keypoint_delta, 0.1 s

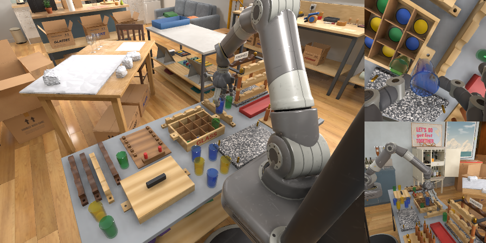R 194 601 953, 2 100 2, 52 -3 86, 42, tips 0 -35 175, 30 98 175, 0 31 178, -30 96 176. Base. Camera 784, -2 62 79, 100 3 0

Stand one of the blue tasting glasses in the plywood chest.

R459500490514500508478501493t500515496i500499500m500479494r500499501 B500500500
